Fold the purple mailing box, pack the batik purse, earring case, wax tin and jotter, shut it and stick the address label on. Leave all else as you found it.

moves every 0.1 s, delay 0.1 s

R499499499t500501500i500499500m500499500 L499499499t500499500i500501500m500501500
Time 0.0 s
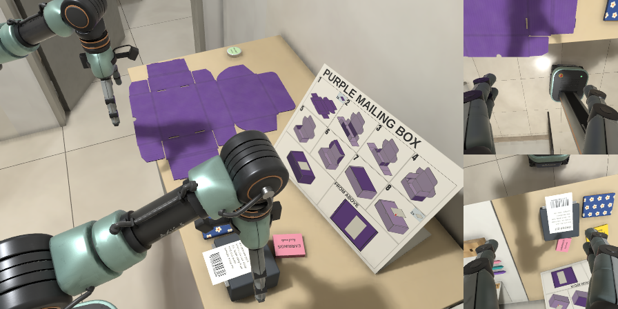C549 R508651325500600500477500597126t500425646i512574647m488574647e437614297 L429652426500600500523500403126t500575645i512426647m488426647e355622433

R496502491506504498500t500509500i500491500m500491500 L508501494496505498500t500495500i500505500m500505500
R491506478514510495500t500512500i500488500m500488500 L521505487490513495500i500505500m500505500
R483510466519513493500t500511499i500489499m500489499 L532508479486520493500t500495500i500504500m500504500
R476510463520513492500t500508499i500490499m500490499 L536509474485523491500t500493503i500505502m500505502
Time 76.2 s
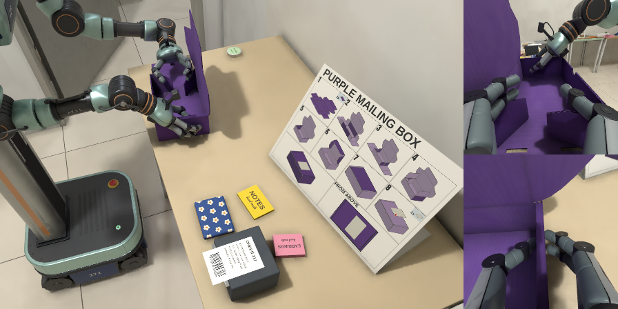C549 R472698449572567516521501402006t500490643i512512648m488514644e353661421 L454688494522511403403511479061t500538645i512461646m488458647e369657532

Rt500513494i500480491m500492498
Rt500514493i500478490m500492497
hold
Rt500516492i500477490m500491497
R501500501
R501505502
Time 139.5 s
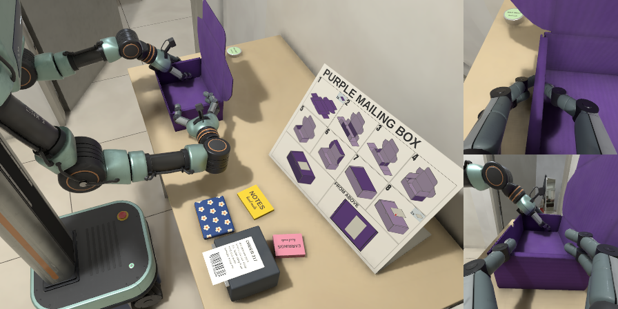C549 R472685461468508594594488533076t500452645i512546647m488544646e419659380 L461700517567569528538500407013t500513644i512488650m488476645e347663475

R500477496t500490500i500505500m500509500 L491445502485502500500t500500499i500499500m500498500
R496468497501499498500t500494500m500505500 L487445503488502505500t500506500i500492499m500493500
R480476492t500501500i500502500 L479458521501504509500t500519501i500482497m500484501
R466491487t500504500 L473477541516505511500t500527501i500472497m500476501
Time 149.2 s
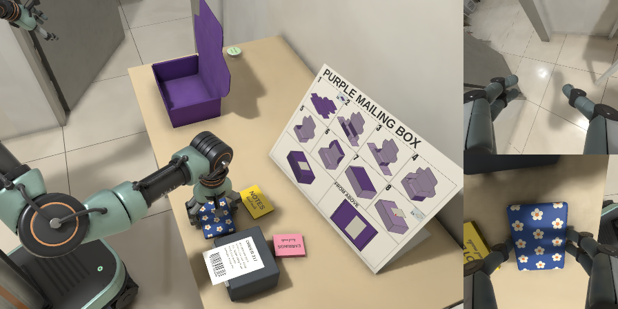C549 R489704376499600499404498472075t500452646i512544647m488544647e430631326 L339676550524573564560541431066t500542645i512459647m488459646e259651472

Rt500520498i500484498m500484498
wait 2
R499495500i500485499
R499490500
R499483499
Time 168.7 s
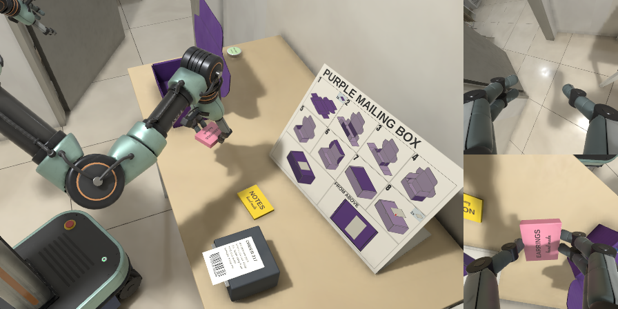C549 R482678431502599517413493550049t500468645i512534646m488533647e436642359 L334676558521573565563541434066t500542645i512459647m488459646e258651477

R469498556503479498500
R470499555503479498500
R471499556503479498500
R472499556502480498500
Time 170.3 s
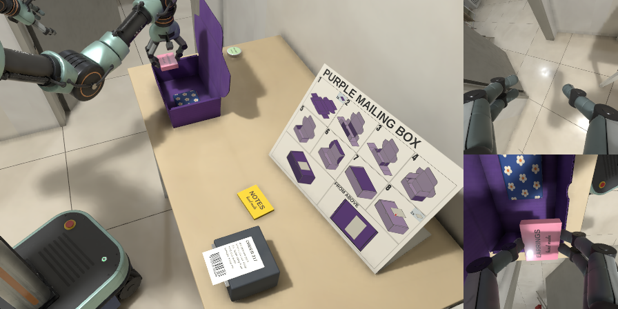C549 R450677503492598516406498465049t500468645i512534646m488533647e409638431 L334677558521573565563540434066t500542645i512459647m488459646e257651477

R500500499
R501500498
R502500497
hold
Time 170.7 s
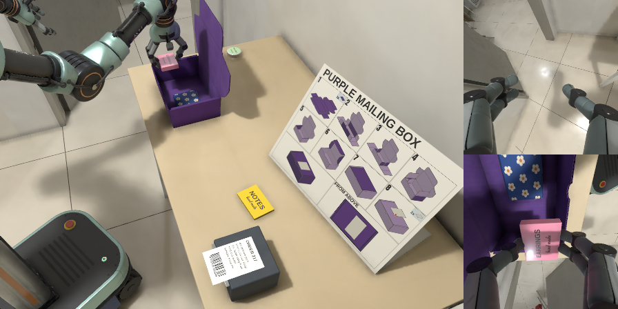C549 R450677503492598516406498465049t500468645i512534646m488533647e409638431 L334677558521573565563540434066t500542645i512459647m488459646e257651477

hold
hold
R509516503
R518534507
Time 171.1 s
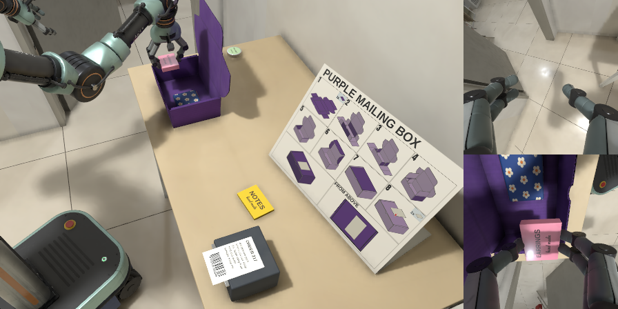C549 R451679503492598516406498465049t500468645i512534646m488533647e411638431 L334677558521573565563540434066t500542645i512459647m488459646e257651477

R519547506
R514549503
R506542500
R502529499
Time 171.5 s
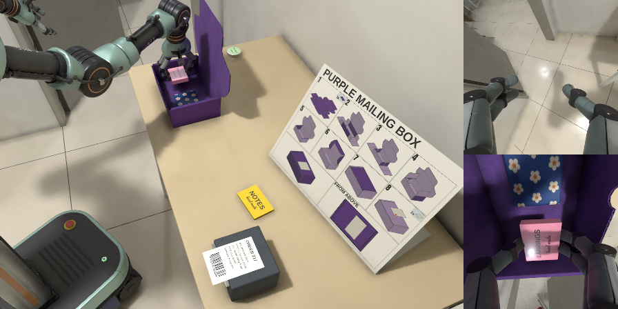C549 R457699505492599515406497465049t500468645i512534646m488533647e416634431 L334677558521573565563540434066t500542645i512459647m488459646e257651477

R500514499t500517496m500484496
Rt500513497i500489498m500488497
Rt500504499i500496499m500496499
Rt500499500i500501500m500501500
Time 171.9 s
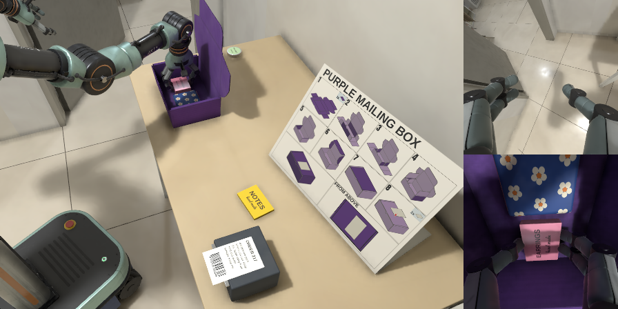C549 R457702505492598516406498465049t500467645i512534646m488533646e417634431 L334677558521573565563540434066t500542645i512459647m488459646e257651477

Rt500498500i500502500m500502500
R499499499t500498500i500503500m500503500
Rt500497500i500504500m500504500
Rt500492500i500507500m500507500
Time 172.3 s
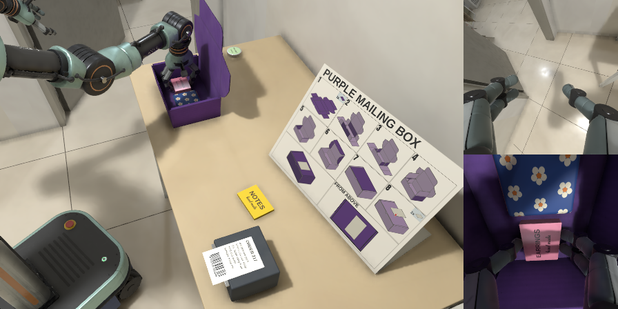C549 R457702505492598516406498465056t500464645i512537646m488537646e417634431 L334677558521573565563540434066t500542645i512459647m488459646e257651477

Rt500493500i500505500m500505500
hold
hold
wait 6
R500487498 L494500526493501508500t500508500i500493500m500493500
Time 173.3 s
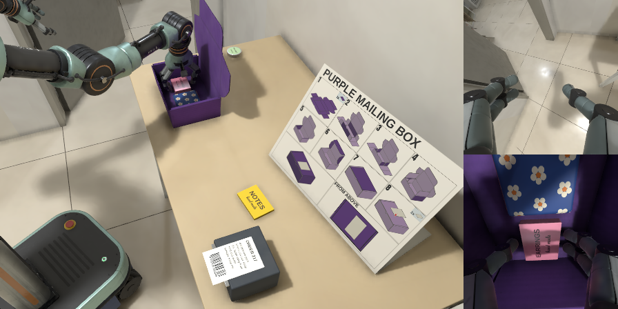C549 R457702505492598516406498465067t500457645i512542646m488541646e417634431 L334677558521573565563540434066t500542645i512459647m488459646e257651477

R499474498 L489500552486503516500
R496461499 L486498563481504517500
R492454498 L487500557479505514500
R485450493 L488499547478507509500
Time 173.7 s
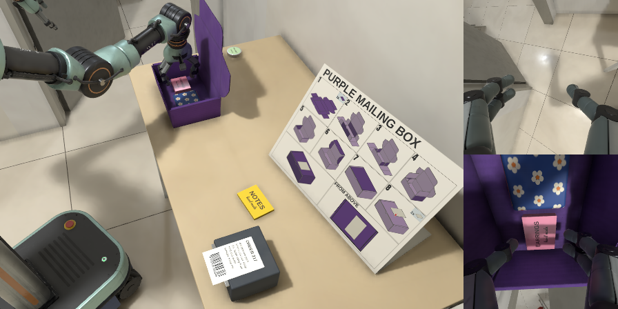C549 R456691505492598516406498466067t500457645i512542646m488541646e414636431 L330678577508587548553537424080t500549645i512452647m488452646e270646500

R481452488500501500500 L491498537478508504500
R488469478500508499500 L494498527479509499500
R502486467500517497500 L498499521479509495500
R510499458500524497500 L500500513484507495500
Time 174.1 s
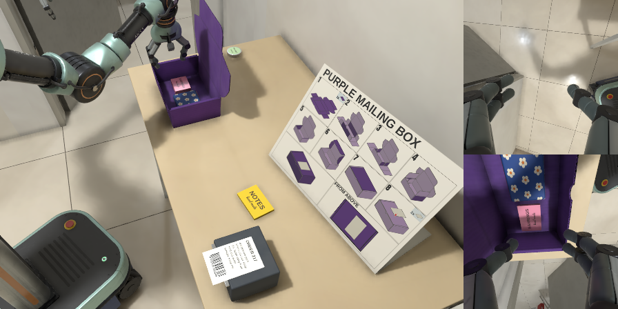C549 R451675499495598517404500472068t500457645i512542646m488541646e408642427 L327678592509598517541512410081t500550645i512452647m488452646e284636515

R511500453501527496500
R507499450501527496500 L500499499499501500500
R503498448502526495500
R501499460501520496500
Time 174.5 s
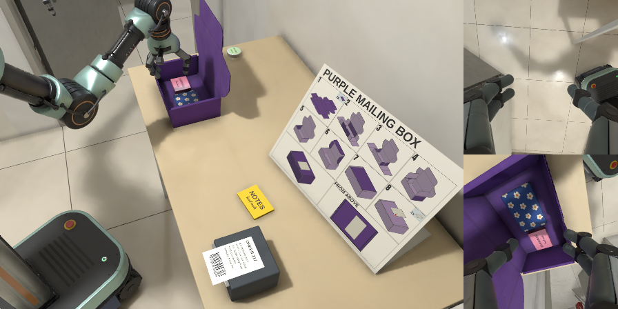C549 R455675478510598518401507514068t500457645i512542646m488541646e402653413 L327678594512599506537501407081t500550645i512452647m488452646e287633518

R500500480
R501500496500502500500
R501500500
hold
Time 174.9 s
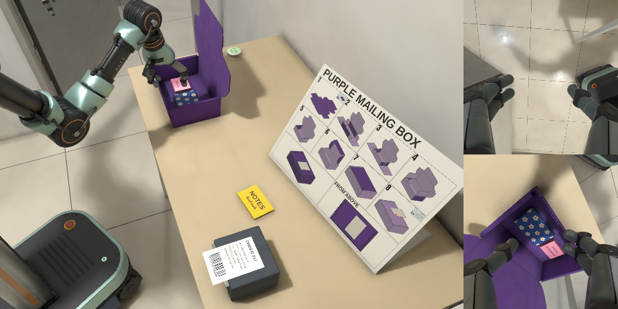C549 R455675473513598518403508523068t500457645i512542646m488541646e401655409 L327678594512599506537501407081t500550645i512452647m488452646e287633518

hold
hold
hold
L499498497
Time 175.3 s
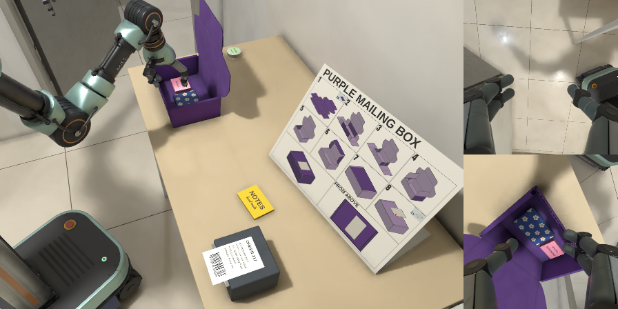C549 R455675473513598518403508523068t500457645i512542646m488541646e401655410 L327678594512599506537501407081t500550645i512452647m488452646e287633518

L498497496
hold
L499497498
hold
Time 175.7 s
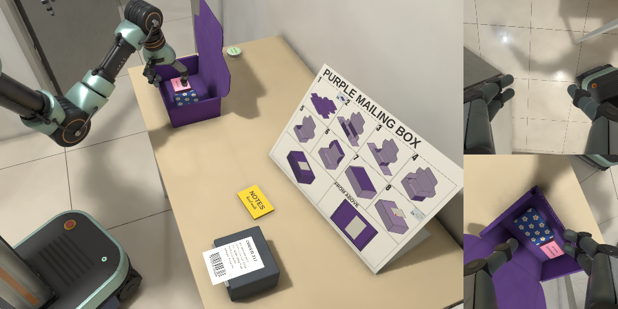C549 R455675473513598518403508523068t500457645i512542646m488541646e401655410 L326678593512599507537502407081t500550645i512452647m488452646e286633518

hold
hold
B502500495
B505501485
B509502473
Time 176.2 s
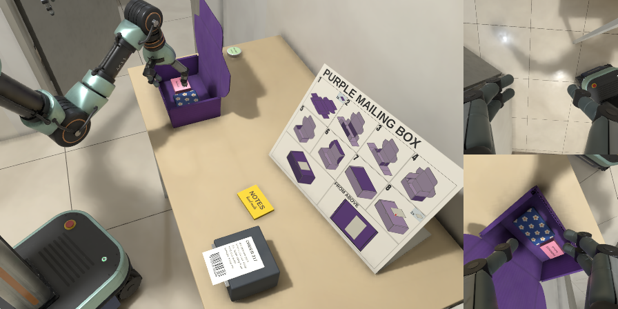C549 R456675472513598518403509524068t500457645i512542646m488541646e401655409 L328678594513599506536501407081t500550645i512452647m488452646e288633519

B513503462
B517503452
B520503443
B522503435
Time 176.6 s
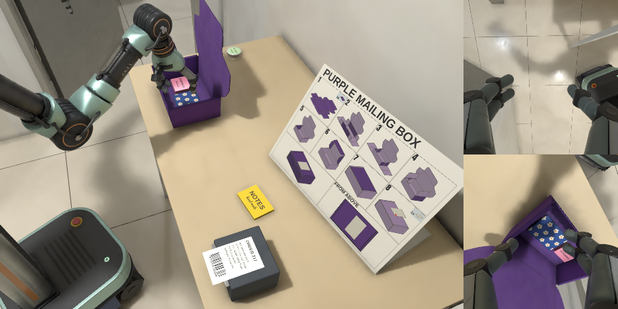C549 R466675462515598516407508535068t500457645i512542646m488541646e405655405 L353678598513599505525501403081t500550645i512452647m488452646e308633529

B524503427
B527503421
B528503417
B528503417
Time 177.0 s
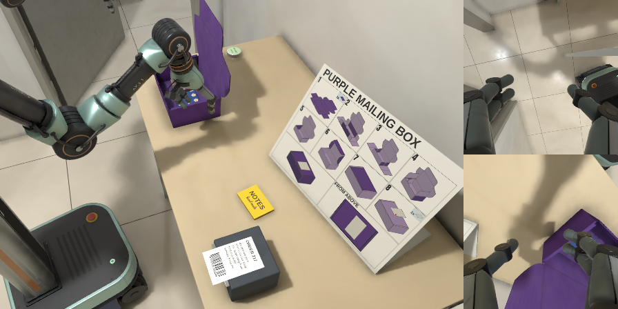C549 R483675437518598512417508556068t500457645i512542646m488541646e410655397 L405678595514599502502501400081t500550645i512452647m488452646e341633539

B528503415
B528504417
B527504420
B526503424
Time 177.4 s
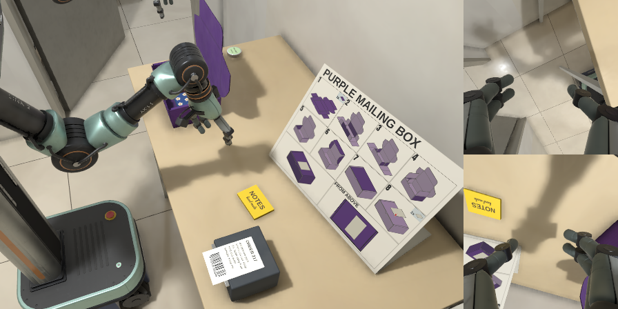C549 R492675412520598508431508572068t500457645i512542646m488541646e412655387 L450678583514599499481501402081t500550645i512452647m488452646e380633542

B523503433
B520503439
B517503448
B514502458
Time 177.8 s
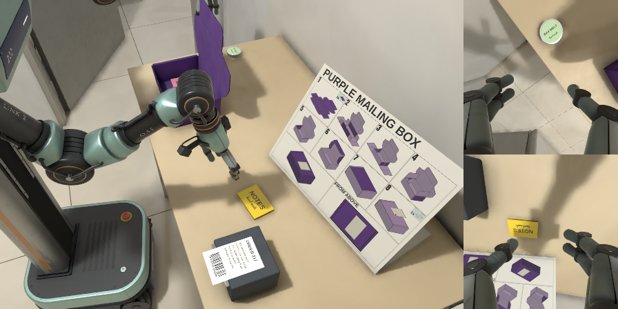C549 R497675387522598504447508584068t500457645i512542646m488541646e413655380 L490678563513599496461501408081t500550645i512452647m488452646e408633538

B511502468
B507501480
hold
hold
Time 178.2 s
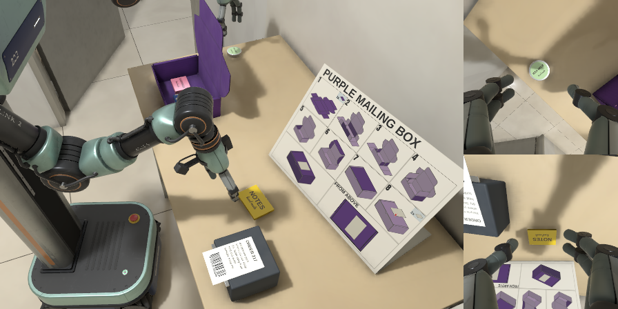C549 R497675378522598503453508588068t500457645i512542646m488541646e413655377 L502678555513599495455501411081t500550645i512452647m488452646e418633535

hold
hold
hold
hold
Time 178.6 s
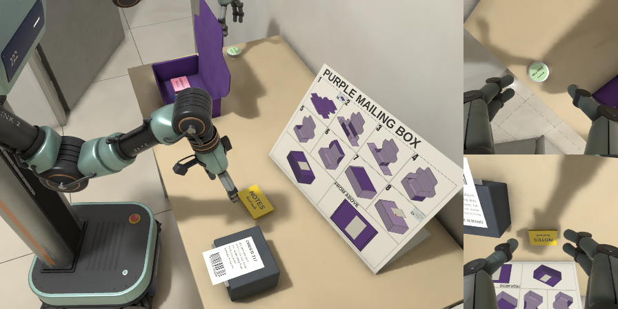C549 R496675379522598502452508588068t500457645i512542646m488541646e413655377 L501677555513599495455502411081t500550645i512452647m488452646e418633535

hold
hold
hold
L501519500
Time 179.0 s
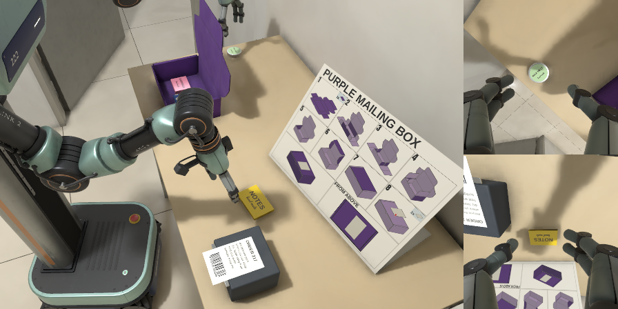C549 R497675379522598502452508588068t500457645i512542646m488541646e413655377 L501678555513599495455501411081t500550645i512452647m488452646e418633535

L503538500
L502543499
L500535499
L499519499
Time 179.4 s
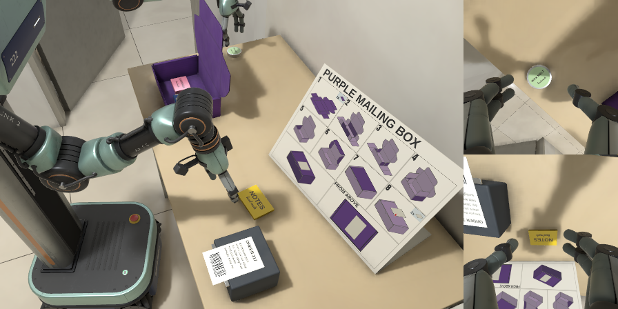C549 R497675379522598502452508588068t500457645i512542646m488541646e413655377 L502692555513599495455501411081t500550645i512452647m488452646e419635531

hold
hold
L498499499
Lt500494500i500504500m500505500
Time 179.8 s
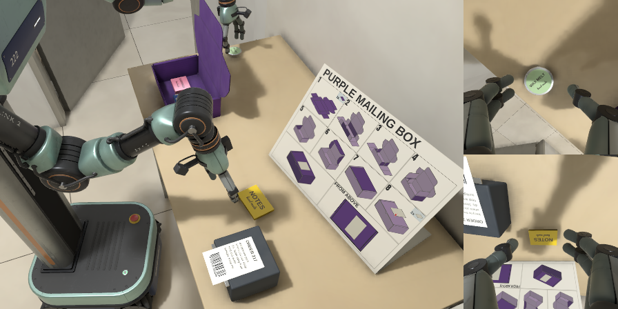C549 R497675379522598502452508588068t500457645i512542646m488541646e413655377 L502695555513599495455501411081t500550645i512452647m488452646e419636530

L499505499i500505500
L499511499i500505500m500505500
L498515499t500497500i500502500
L498514499t500499500i500501500
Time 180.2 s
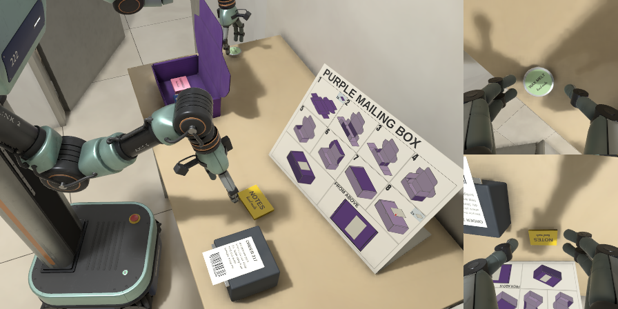C549 R497675379522598502452508588068t500457645i512542646m488541646e413655377 L502699555513599495455501411070t500544645i512456647m488457646e420636529

L498511499i500501500
L499506499
hold
hold
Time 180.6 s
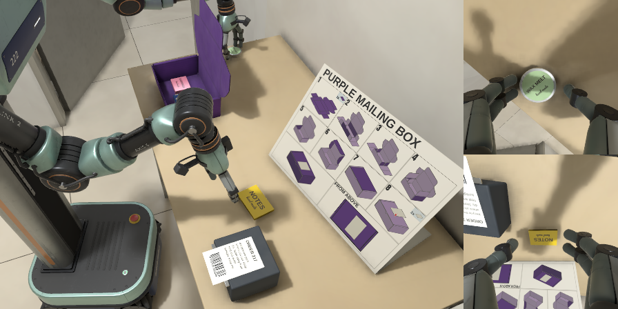C549 R497675379522598502452508588068t500457645i512542646m488541646e413655377 L502703555513599495455501411069t500543645i512457647m488457646e420636529

L499499499
Lt500495500i500505500m500505500
hold
Lt500495500i500505500m500505500
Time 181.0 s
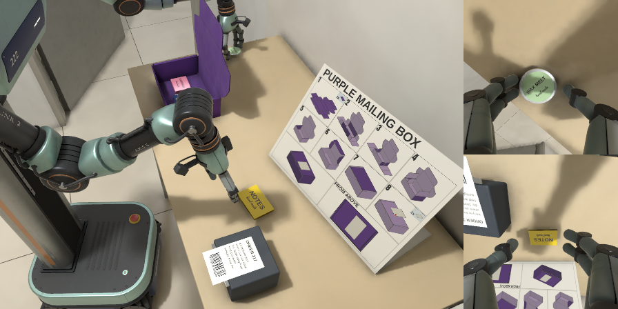C549 R497675379522598502452508588068t500457645i512542646m488541646e413655377 L502703555513599495455501411061t500539645i512461647m488461646e420636529

Lt500495500i500505500m500505500
Lt500495500i500505500m500505500
Lt500495500i500505500m500505500
Lt500495500i500505500m500505500
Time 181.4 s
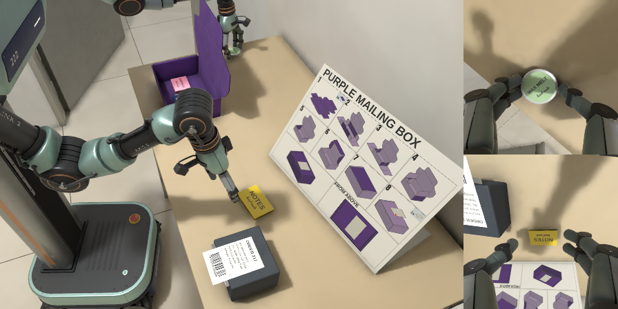C549 R497675379522598502452508588068t500457645i512542646m488541646e413655377 L502703555513599495455501411052t500534645i512466647m488466646e420636529

Lt500495500i500505500m500505500
Lt500497500i500503500m500502500
Lt500491498i500507498m500507499
Lt500484496i500512497m500512498
Lt500482495i500514497m500513497
Lt500481495i500514497m500514497
Li500515497
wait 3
L500499498
hold
hold
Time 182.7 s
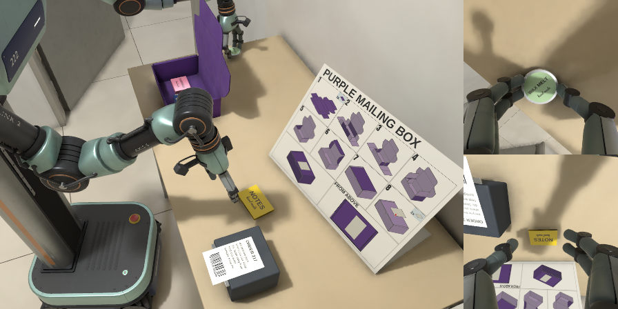C549 R497675379522598502452508588068t500457645i512542646m488541646e413655377 L502703555513599495455501411047t500532645i512468647m488468647e421636528

hold
L499495499
L499490499
L499481500
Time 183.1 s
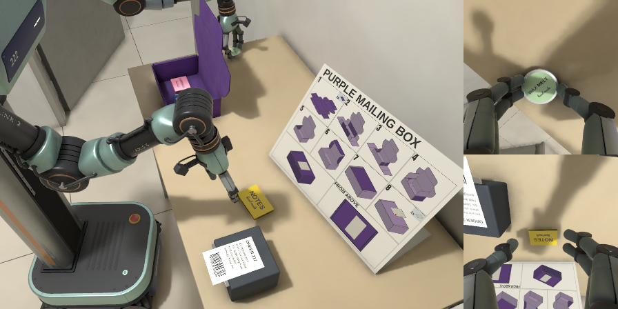C549 R497675379522598502452508588068t500457645i512542646m488541646e413655377 L502702555513599495455501411047t500532645i512468647m488468647e420636529

L498474499
L498463499
L498455499
L499455500
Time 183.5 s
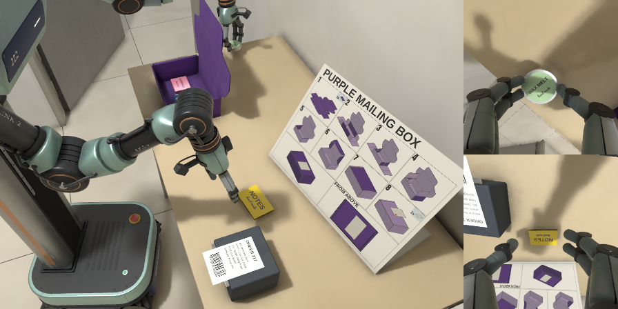C549 R497675379522598502452508588068t500457645i512542646m488541646e413655377 L502691555513599495455502411047t500532645i512468647m488468647e419635532

L499461500
L499476499
hold
hold
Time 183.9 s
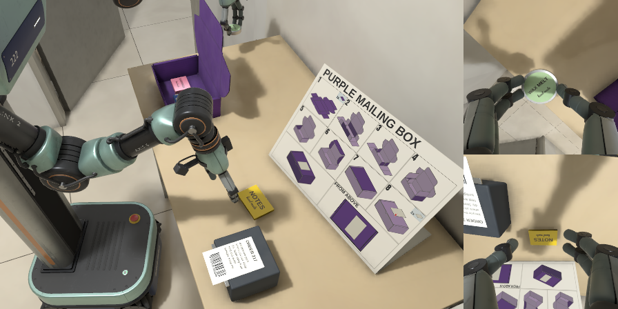C549 R497675379522598502452508588068t500457645i512542646m488541646e413655377 L502678555513599495455502411047t500532645i512468647m488468647e419633534

L500498499
L497498501500501500500
L481496509499504501500
L464495518498508503500
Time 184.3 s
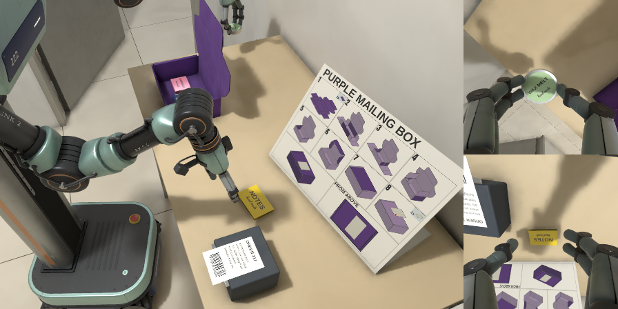C549 R497675379522598502452508588068t500457645i512542646m488541646e413655377 L501678555513599495454501411047t500532645i512468647m488468647e417633536

L454494521496510505500
L451494519493511507500
L450495513490511510500
L451497506488510511500
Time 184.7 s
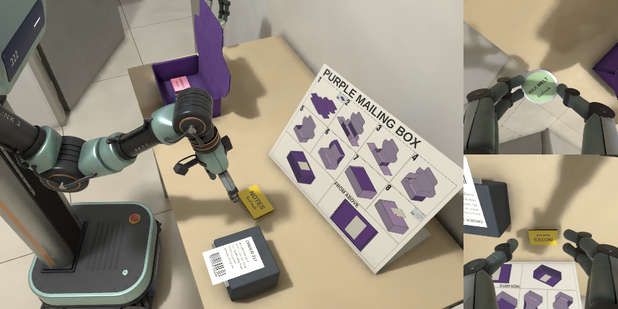C549 R496675379522598502452508588068t500457645i512542646m488541646e413655377 L483676564504599487442491419047t500532645i512468647m488468647e404628548

L450498498487510510500
L449499491487510509500
L451499481487510508500
L456499473488510507500
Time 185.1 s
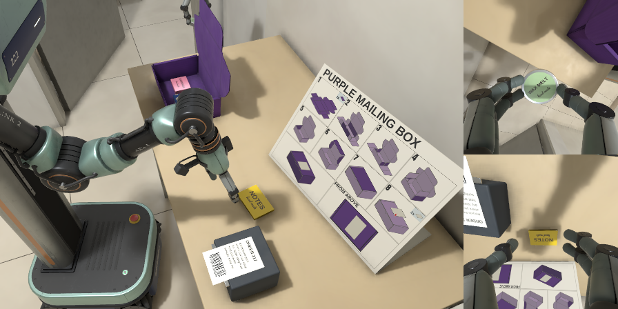C549 R497675379522598503452508588068t500457645i512542646m488541646e413655377 L463676562487595470434470431047t500532645i512468647m488468647e393623555

L463499465491510505500
L470499458494510503500
L477499451499510499500
L483498448504510494500
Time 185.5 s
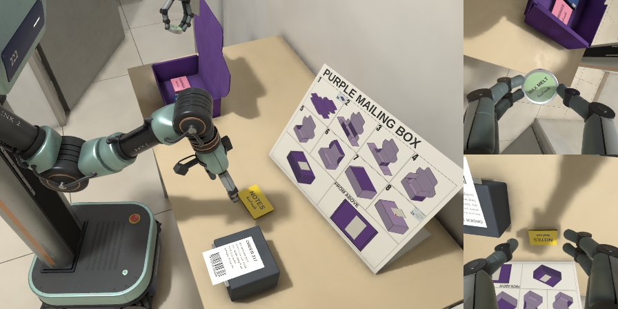C549 R497675379522598502452508588068t500457645i512542646m488541646e413655377 L448676547477590463428459445047t500532645i512468647m488468647e382617560

L489498446508510489500
L495499445511510484500
L501500445511510481500
L505500446510511481500
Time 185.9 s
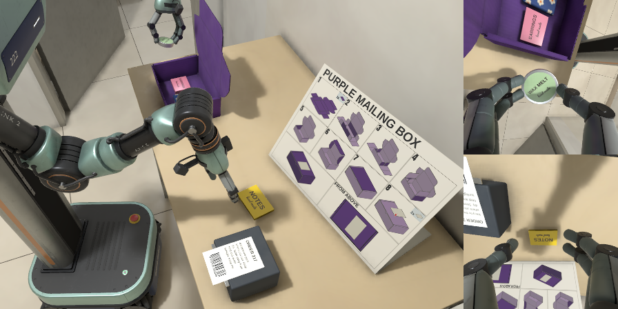C549 R497675379522598502452508588068t500457645i512542646m488541646e413655377 L445676526488597478415479452047t500532645i512468647m488468647e376610563

L508499453507509485500
L510499461504507489500
L509499468502506493500
L505500480501504497500
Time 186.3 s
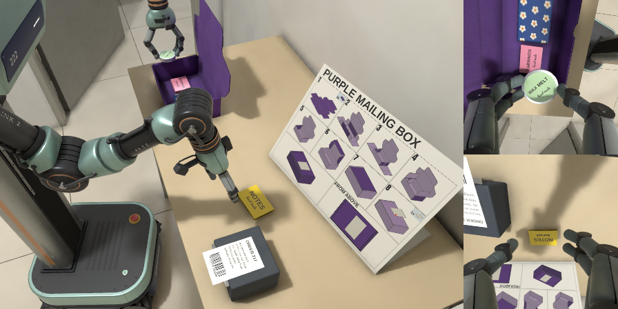C549 R497675379522598502452508588068t500457645i512542646m488541646e413655377 L449677509505599487407500462047t500532645i512468647m488468647e375638546

L501499492
hold
hold
hold
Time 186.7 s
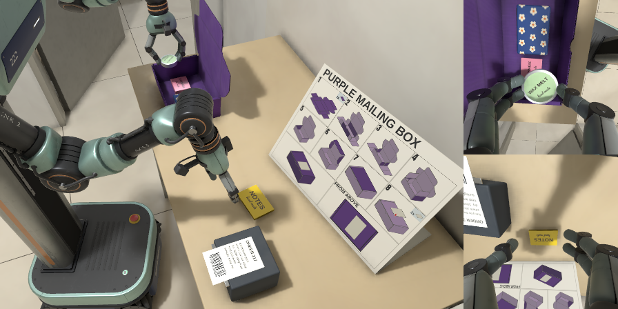C549 R497675379522598503452508588068t500457645i512542646m488541646e413655377 L450677505506599488406501465047t500532645i512468647m488468647e376642542

L500502500
L509516503
L516531506
L517538505
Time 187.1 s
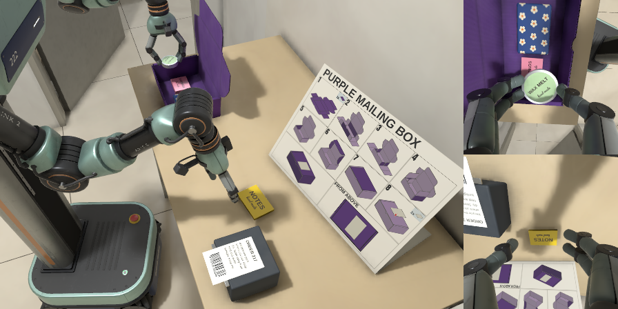C549 R497675379522598502453508588068t500457645i512542646m488541646e413655377 L452681506506599487406501465047t500532645i512468647m488468647e376647536

L511537504
L505532502
L500525500
L498514499
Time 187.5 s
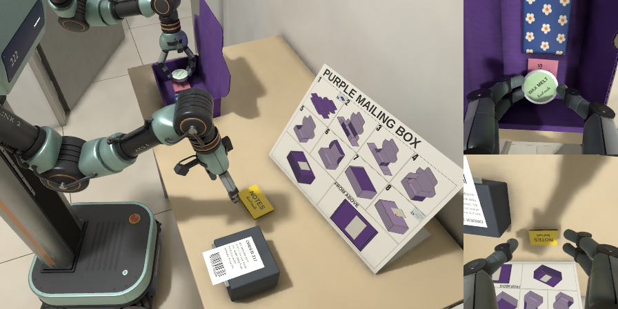C549 R497675379522598502452508588068t500457645i512542646m488541646e413655377 L457696508506599487406501465047t500532645i512468647m488468647e375652527

Lt500486497i500511498m500511498
Lt500495499i500504499m500504499
Lt500501500i500499500m500499500
Lt500502500i500498500m500498500
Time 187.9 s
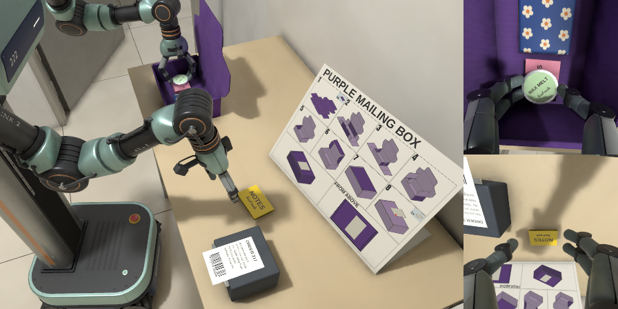C549 R497675379522598503452508588068t500457645i512542646m488541646e413655377 L456699508506599487406501465051t500534645i512466647m488466647e375653526

Lt500503500i500497500m500497500
Lt500504500i500496500m500496500
Lt500507500i500493500m500493500
Li500495500
hold
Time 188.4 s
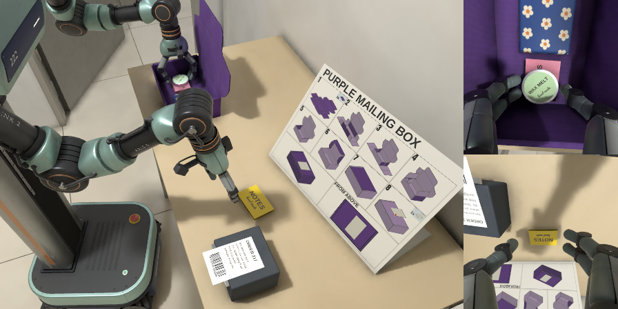C549 R497675379522598502452508588068t500457645i512542646m488541646e413655377 L456699508506599487406501465063t500540645i512461647m488461647e375653527

hold
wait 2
R507503502500500502500t500492500i500508500m500509500 L499493500
R515507505500500504500t500483500i500517500m500517500 L499488500
R520508507500500505500t500476500i500522500m500522500 L500485500
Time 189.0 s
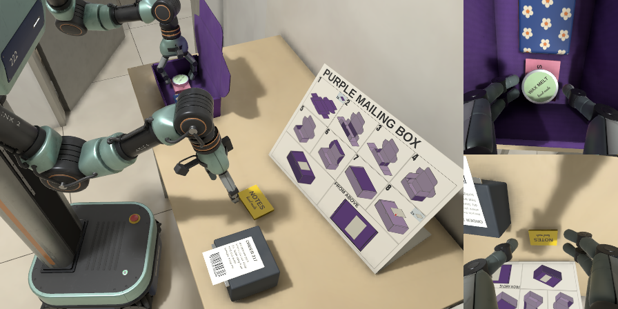C549 R499676379520598502452508588076t500453645i512546646m488546647e417653377 L456697508506599487406501465065t500542645i512460647m488459646e375652528

R521509508500500506500t500484500i500517500m500517500 L499483499
R524512510500500507500t500492500 L495476498
R527515512500500509500t500498500 L491468497
R526516513500500510500 L484460494
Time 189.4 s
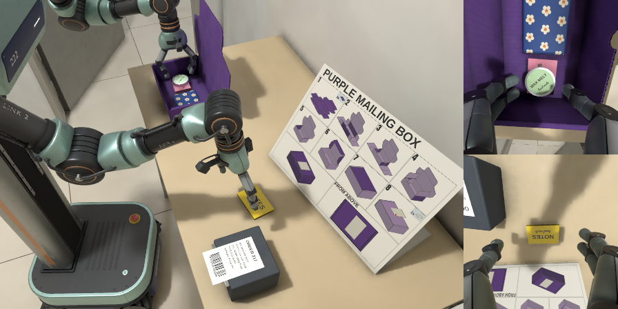C549 R510682384508600502452502588116t500433646i512566647m488566647e428645378 L455687507506599488406502465065t500542645i512460647m488459646e376649533

R521516512499500509500 L480458492
R511519508499500505500 L484471494
R502521503 L492488497
R498522499
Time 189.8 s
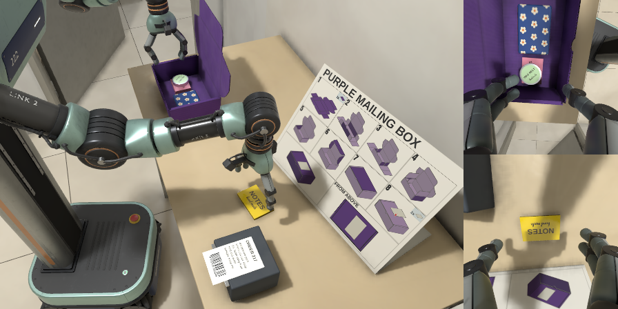C549 R516690387499600501452499588117t500433646i512566647m488566647e437638379 L449676505506599488406502465065t500542645i512460647m488459646e376641543

R498521498
R499513499
R499505500500500500500
hold
